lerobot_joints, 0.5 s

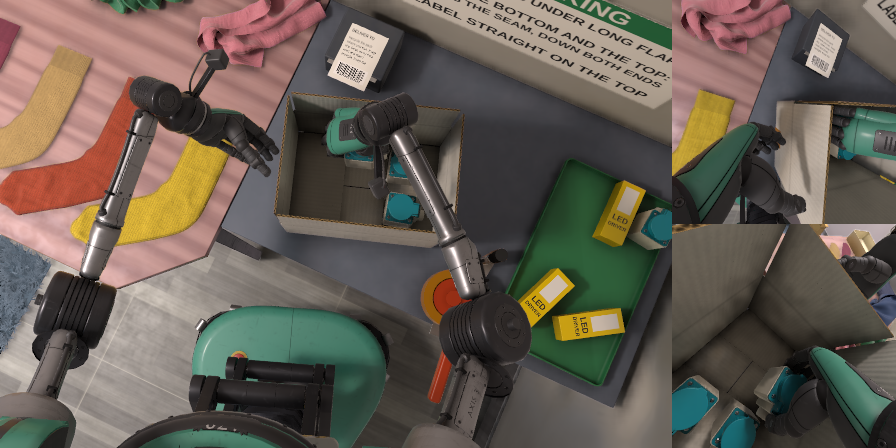R joints 51 26 -53 69 64 -79 -63, 533 -149 120, 8 -34 -94, 0 94 -34, 63, tips 15 8 124, 21 86 125, 4 85 125, -13 83 122, -28 82 109. L joints 41 8 -23 64 56 -96 59, 492 11 175, -57 -73 -38, -53 -3 85, 80, tips 15 1 125, 21 -94 125, 4 -94 125, -13 -95 122, -27 -96 107. Torso joints 385. Base. Camera 269 -131 1199, 12 2 -99, 8 -100 -1
{"right_j1.pos": 51.4, "right_j2.pos": 26.0, "right_j3.pos": -52.6, "right_j4.pos": 68.8, "right_j5.pos": 64.4, "right_j6.pos": -79.1, "right_j7.pos": -62.6, "right_grip.pos": 66, "right_thumb_x.pos": 14.7, "right_thumb_y.pos": 7.7, "right_thumb_z.pos": 124.2, "right_index_x.pos": 20.8, "right_index_y.pos": 86.0, "right_index_z.pos": 125.5, "right_middle_x.pos": 3.9, "right_middle_y.pos": 85.4, "right_middle_z.pos": 125.3, "right_ring_x.pos": -12.7, "right_ring_y.pos": 83.2, "right_ring_z.pos": 122.0, "right_little_x.pos": -27.6, "right_little_y.pos": 82.2, "right_little_z.pos": 109.2, "left_j1.pos": 41.0, "left_j2.pos": 7.6, "left_j3.pos": -23.2, "left_j4.pos": 64.3, "left_j5.pos": 56.3, "left_j6.pos": -95.8, "left_j7.pos": 59.2, "left_grip.pos": 83, "left_thumb_x.pos": 15.0, "left_thumb_y.pos": 0.6, "left_thumb_z.pos": 124.6, "left_index_x.pos": 21.1, "left_index_y.pos": -94.1, "left_index_z.pos": 125.2, "left_middle_x.pos": 3.9, "left_middle_y.pos": -94.2, "left_middle_z.pos": 125.3, "left_ring_x.pos": -12.8, "left_ring_y.pos": -94.6, "left_ring_z.pos": 121.9, "left_little_x.pos": -27.4, "left_little_y.pos": -95.6, "left_little_z.pos": 106.8, "t1.pos": 385.4, "forward.pos": 0.0, "left.pos": 0.0, "turn_left.pos": 0.0}

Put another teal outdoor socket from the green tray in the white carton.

{"right_j1.pos": 48.4, "right_j2.pos": 22.7, "right_j3.pos": -53.6, "right_j4.pos": 60.6, "right_j5.pos": 62.8, "right_j6.pos": -72.2, "right_j7.pos": -67.6, "right_grip.pos": 50, "right_thumb_x.pos": 15.3, "right_thumb_y.pos": 19.7, "right_thumb_z.pos": 124.5, "right_index_x.pos": 20.7, "right_index_y.pos": 77.5, "right_index_z.pos": 125.3, "right_middle_x.pos": 3.9, "right_middle_y.pos": 81.2, "right_middle_z.pos": 124.8, "right_ring_x.pos": -12.6, "right_ring_y.pos": 81.5, "right_ring_z.pos": 121.8, "right_little_x.pos": -27.6, "right_little_y.pos": 82.1, "right_little_z.pos": 109.2, "left_j1.pos": 40.9, "left_j2.pos": 7.7, "left_j3.pos": -23.2, "left_j4.pos": 64.4, "left_j5.pos": 56.3, "left_j6.pos": -95.9, "left_j7.pos": 59.2, "left_grip.pos": 83, "left_thumb_x.pos": 14.9, "left_thumb_y.pos": 1.1, "left_thumb_z.pos": 124.4, "left_index_x.pos": 21.1, "left_index_y.pos": -94.2, "left_index_z.pos": 125.1, "left_middle_x.pos": 3.9, "left_middle_y.pos": -94.8, "left_middle_z.pos": 125.6, "left_ring_x.pos": -12.8, "left_ring_y.pos": -94.8, "left_ring_z.pos": 121.9, "left_little_x.pos": -27.4, "left_little_y.pos": -95.8, "left_little_z.pos": 106.9, "t1.pos": 385.5, "forward.pos": 0.1, "left.pos": 0.0, "turn_left.pos": 0.0}
